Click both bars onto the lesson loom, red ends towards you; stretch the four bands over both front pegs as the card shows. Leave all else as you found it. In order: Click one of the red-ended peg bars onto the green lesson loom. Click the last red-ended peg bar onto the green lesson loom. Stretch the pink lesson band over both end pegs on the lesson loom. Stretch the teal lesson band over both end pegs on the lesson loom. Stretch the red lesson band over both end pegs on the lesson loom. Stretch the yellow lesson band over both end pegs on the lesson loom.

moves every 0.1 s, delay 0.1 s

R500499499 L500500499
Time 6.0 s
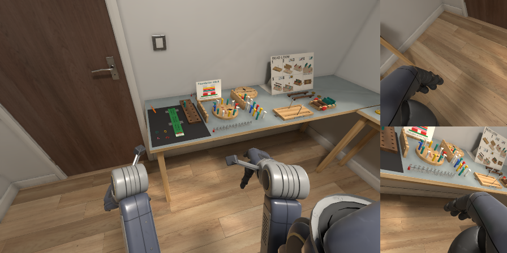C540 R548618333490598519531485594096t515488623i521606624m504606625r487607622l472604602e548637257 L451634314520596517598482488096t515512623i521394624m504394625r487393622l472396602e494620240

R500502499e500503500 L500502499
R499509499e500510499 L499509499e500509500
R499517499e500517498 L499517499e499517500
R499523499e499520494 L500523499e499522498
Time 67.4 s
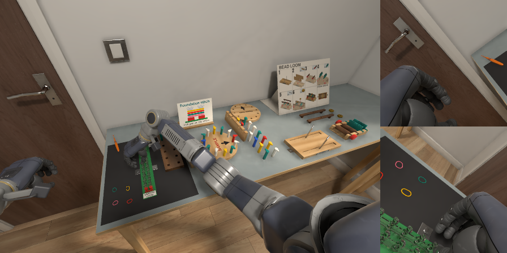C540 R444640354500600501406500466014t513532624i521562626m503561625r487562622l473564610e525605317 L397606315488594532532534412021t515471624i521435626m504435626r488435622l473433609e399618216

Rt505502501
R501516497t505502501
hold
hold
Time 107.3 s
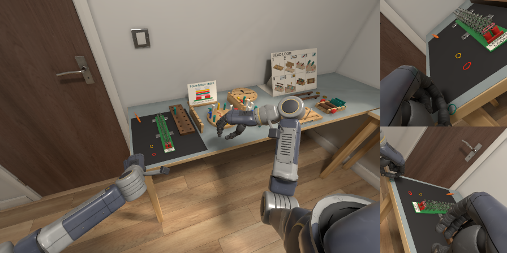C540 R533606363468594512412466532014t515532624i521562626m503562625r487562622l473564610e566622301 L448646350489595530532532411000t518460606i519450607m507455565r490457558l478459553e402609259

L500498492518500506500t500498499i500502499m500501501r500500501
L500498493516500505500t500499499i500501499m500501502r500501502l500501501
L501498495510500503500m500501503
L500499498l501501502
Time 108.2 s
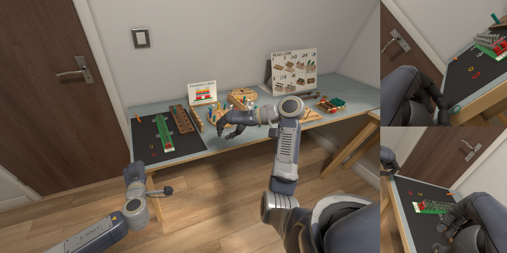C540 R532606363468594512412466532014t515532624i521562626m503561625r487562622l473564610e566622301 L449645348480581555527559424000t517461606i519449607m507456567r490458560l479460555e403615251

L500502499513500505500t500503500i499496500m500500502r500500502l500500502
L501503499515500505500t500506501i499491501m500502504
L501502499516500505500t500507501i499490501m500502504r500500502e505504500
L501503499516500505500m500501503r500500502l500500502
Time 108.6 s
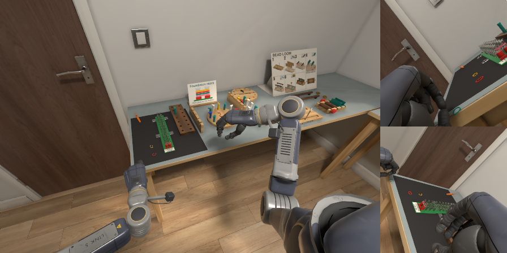C540 R532606363468594512412466532014t515532624i521562626m503562625r487562622l473564610e566622301 L448645348476570567523571434000t517463606i519445607m507457570r490458562l479460556e404617249

L501503500515500505500t500502500
L502503500515500505500i499500500m499498502r500500502l500500502
L501503499515500505500i500501500
L501503499515500505500m500499501r500501501
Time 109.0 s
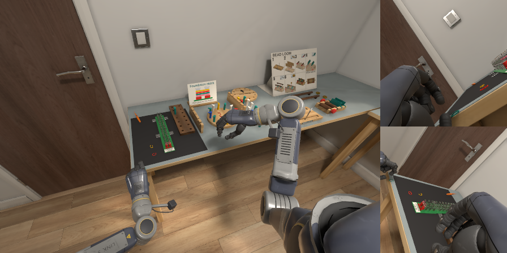C540 R532606363468594512412466532014t515532624i521562626m503562625r487562622l473564610e566622301 L449646349471551581517586452005t517468607i518438608m506458573r490458564l478460558e408619250

L501503499515500505500m500499501r500501501l500501501
L501503500516500505500
L500502500515500504500r500501501
L500501499509500503500
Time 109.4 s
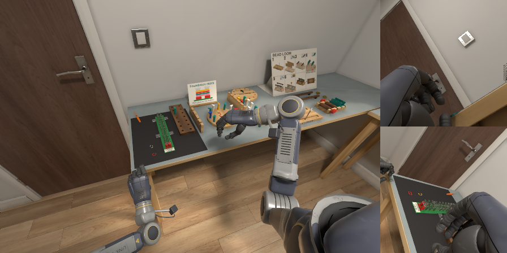C540 R532606363468594512412466532014t515532624i521562626m503562625r487562622l473564610e566622301 L449647349468528590509596473005t517468606i518439608m506456574r490459565l478461560e413622254

Ll501500500
L499499499500500500500
hold
L499500500
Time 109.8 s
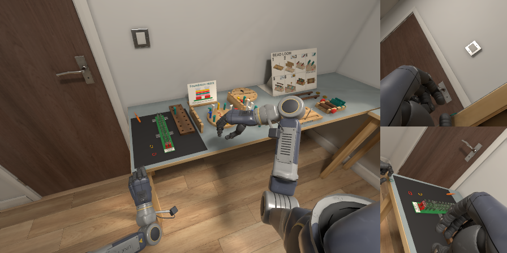C540 R532606363468594512412466532014t515532624i521562626m503562625r487562622l473564610e566622301 L449647349467520592507598481005t517468606i518439608m506456574r490460566l479461560e416622255

L499501501
L499502502
L499502503
L499502503
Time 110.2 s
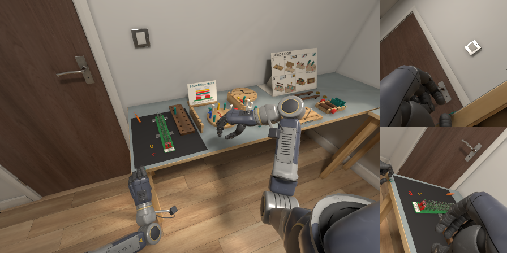C540 R532606363468594512412466532014t515532624i521562626m503561625r487562622l473564610e566622301 L449647350467520592507598481005t517468606i518439608m506456574r490460566l479461560e416622256

L498502503
L498501502499500500500
L499501501
hold
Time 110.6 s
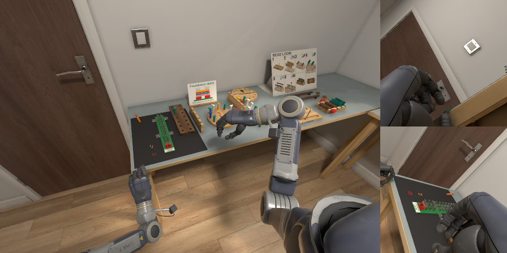C540 R532606363468594512412466532014t515532624i521562626m503561625r487562622l473564610e566622301 L449648352467521592507598480005t517468606i518439608m506456574r490460566l479461560e417622256

hold
hold
Lt500495500i500505500
hold
Li500505500
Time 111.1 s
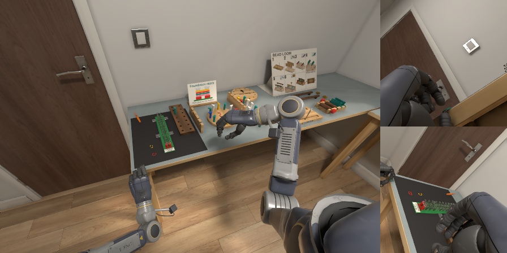C540 R532606363468594512412466532014t515532624i521562626m503561625r487562622l473564610e566622301 L448649352467521592507598480002t517465606i518441608m506456574r490460566l479461560e417622256

Li501506500
Li501506499
L499499499t500503500i500503499
Lt500500499i500503498m500500499r500500499l500500499
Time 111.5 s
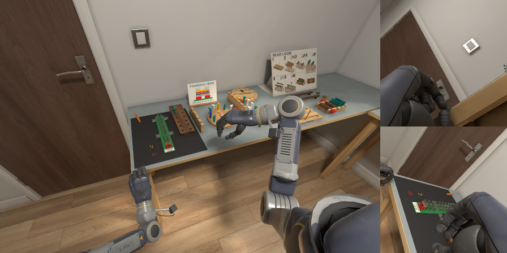C540 R532606363468594512412466532014t515532624i521562626m503561625r487562622l473564610e566622301 L448649352467521592507598480000t517463606i519447608m506456574r490460566l479461560e417622256

Lt501496497i501505497m500500497r500500497l500500498
L500499499t501493497i501506497l501500497
Lm500500497r500500497
Lt500495498i501504498m500500497r500500497l501499497
Lt500495498m500500497r500500497
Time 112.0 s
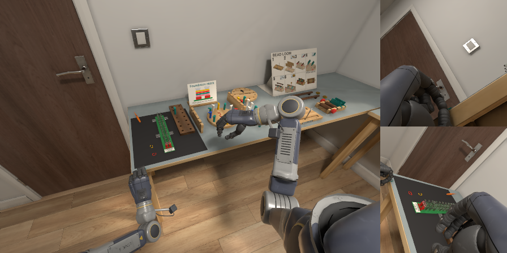C540 R532606363468594512412466532014t515532624i521562626m503562625r487562622l473564610e566622301 L448648352467521592507598480000t518461605i520450606m506456571r490460563l479461557e417622256

Li501505498m500500497r500500497l500500498
Lt500495498m500500497r500500497l500500498
L500494500496500498500t500494497m500500497l500500498
L501484502489500496500i500505497m500500497r499499498l500499498
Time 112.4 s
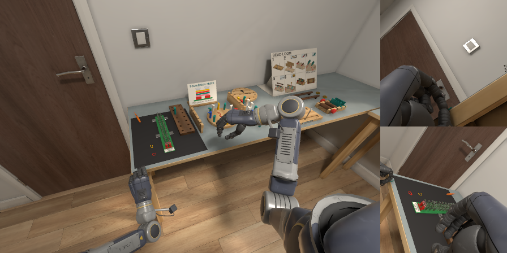C540 R532606363468594512412466532014t515532624i521562626m503562625r487562622l473564610e566622301 L448648352467521592507598480000t518461606i520450607m506456567r491460560l479461554e417622256

L505478507484501495500t500493497m500500497
L511480513483502495500m500499498r500499499l500499499e487490503
L515483519483503495500i501506497r500499499l500499499
L517485522483504495500m500499499
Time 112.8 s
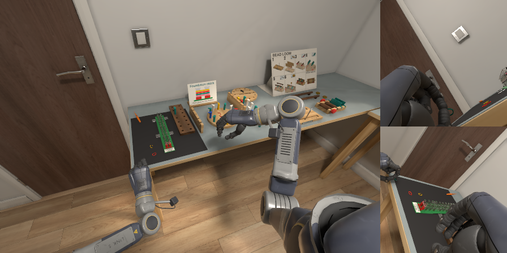C540 R532606364468594512412466532014t515532624i521562626m503561625r487562622l473564610e566622301 L451642355471542586513591460000t518461606i519450607m506456564r490459558l479459552e411619255

L518486524483505495500r500499499l500499499
L519488526483505495500i501506496r500499499
L520490529483506496500t500493496e506481530
L521493532483508496500r499499499e507475534
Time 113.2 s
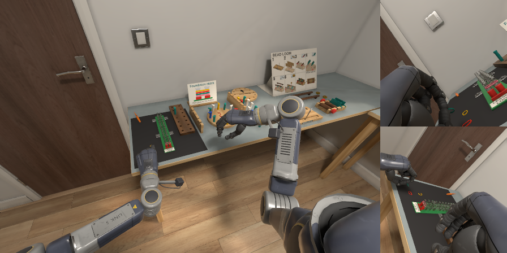C540 R532606363468594512412466532014t515532624i521562626m503562625r487562622l473564610e566622301 L459637366480565573517576437000t518461607i520451608m506455563r490458556l478458551e412615263

L521496533484509497500e510474533
L520498532486509498500e513474531
L517499527488507498500r500499500e513477526
L512499521491505499500e512481520
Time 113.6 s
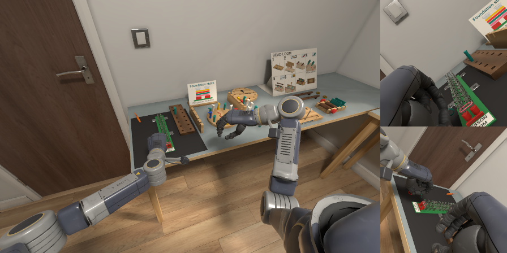C540 R532606363468594512412466532014t515532624i521562626m503561625r487562622l473564610e566622301 L469636380492582557510558419000t518461606i519451608m506455563r490458556l478458551e416604277

L507499513495503499500
hold
hold
L498500498500500500500
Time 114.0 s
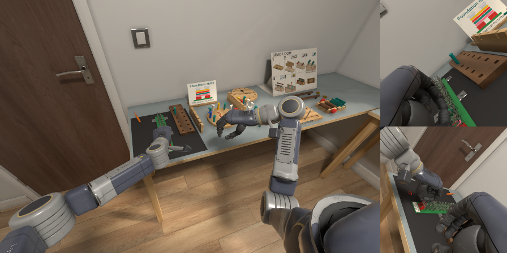C540 R532606363468594512412466532014t515532624i521562626m503561625r487562622l473564610e566622301 L473636386496587550507550414000t518461606i519451608m506455563r490457556l478458551e419599283

L499500499
hold
hold
L500502500506500501500
L501506501511500501500
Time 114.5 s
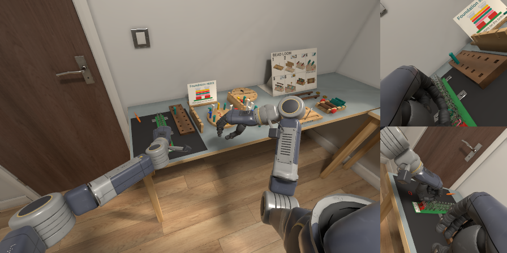C540 R532606363468594512412466532014t515532624i521562626m503562625r487562622l473564610e566622301 L473636386496587550507550414000t518461606i519451608m506455563r490457556l478458551e419599283

L501507500514500501500
L501506499513500500500
L501505498508500500500
L500502498
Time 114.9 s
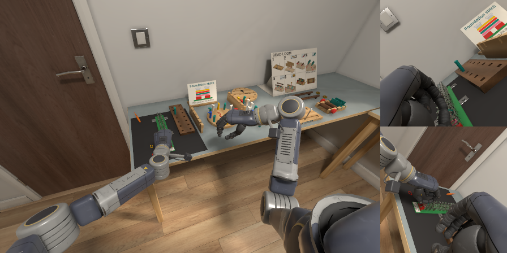C540 R532606363468594512412466532014t515532624i521562626m503561625r487562622l473564610e566622301 L473638388495576564506565424000t518461606i519451608m506455563r490457556l478458551e421605279

L500501497
L500501496
L500500496
L500500496
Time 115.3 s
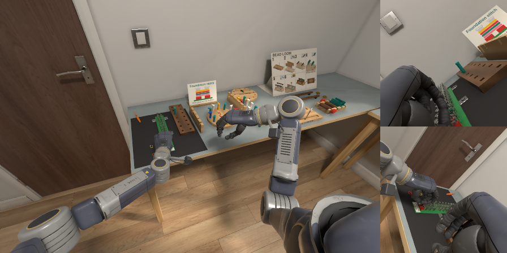C540 R532606363468594512412466532014t515532624i521562626m503562625r487562622l473564610e566622301 L473639387494575566506567426000t518461606i519451607m506455563r490457556l478458551e422607278

L499500496
L498500496
L496499496
L495499497
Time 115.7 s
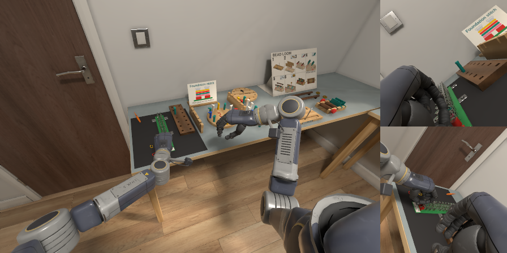C540 R532606363468594512412466532014t515532624i521562626m503561625r487562622l473564610e566622301 L473640386494575566506566426000t518461606i519451607m506455563r490457556l478458551e421608277

L493499497500498500500e497498500
L492498496500496499500
L491497497498496496500
L490498497494497493500
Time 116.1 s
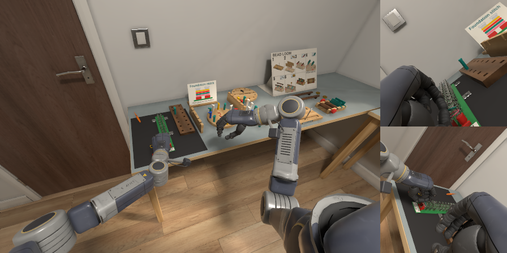C540 R532606363468594512412466532014t515532624i521562626m503561625r487562622l473564610e566622301 L471639384493575566508566426000t518461606i519451607m506455563r490457556l478458551e420608276

L490499497493497491500
L490500497494497490500
L493502497494496490500
L495504498494495489500
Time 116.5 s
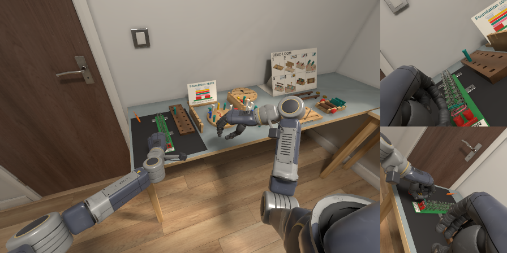C540 R532606363468594512412466532014t515532624i521562626m503562625r487562622l473564610e566622301 L467640383500581559520558421000t518461606i519451607m506455563r490457556l478458551e417608275

L496505500494495488500
L496504501495495488500
L496503502496495488500e501498503
L495502504496495489500
